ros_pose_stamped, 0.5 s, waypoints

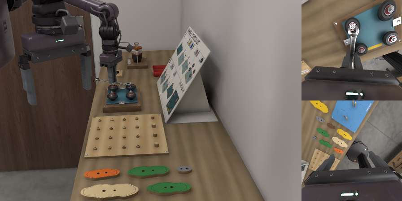R 372 -260 313, 0 0 -100, -74 -68 0, 110. L 353 495 63, 0 0 -100, -37 -93 0, 12. Base. Camera 589 -914 571, -5 92 -39, 100 4 -2
right_pose: {position: {x: 0.3722, y: -0.2599, z: 0.3129}, orientation: {x: 0.916, y: -0.402, z: 0.001, w: 0.002}}
right_gripper: {position: 0.1100}
left_pose: {position: {x: 0.3534, y: 0.4950, z: 0.0630}, orientation: {x: -0.983, y: 0.186, z: -0.002, w: 0.001}}
left_gripper: {position: 0.0124}
base: {forward: 0.0000, left: 0.0000, turn_left: 0.000}

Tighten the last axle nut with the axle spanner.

right_pose: {position: {x: 0.3730, y: -0.2601, z: 0.3126}, orientation: {x: 0.916, y: -0.402, z: 0.000, w: 0.002}}
left_pose: {position: {x: 0.3624, y: 0.4933, z: 0.0634}, orientation: {x: -0.982, y: 0.186, z: -0.001, w: 0.001}}
left_gripper: {position: 0.0004}
base: {forward: 0.0000, left: 0.0001, turn_left: 0.000}
